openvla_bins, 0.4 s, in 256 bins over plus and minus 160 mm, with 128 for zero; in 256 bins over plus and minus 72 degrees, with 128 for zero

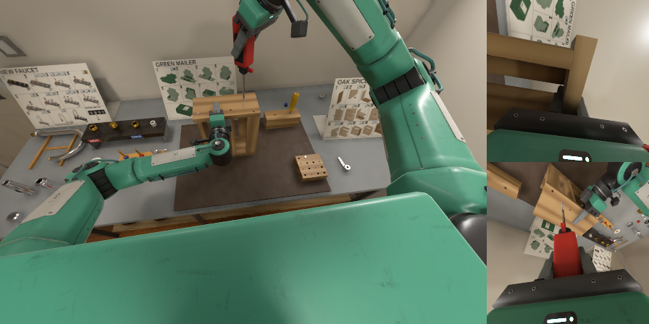R -3 -301 429, -42 18 89, -60 68 -42, 42. L -101 -206 625, -14 -85 52, 0 -52 -85, 18. Base. Head -9 58. Camera 701, 0 -52 -85

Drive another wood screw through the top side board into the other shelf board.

100 127 136 129 128 128 74 128 128 128 128 128 128 0 128 128 128 128 128
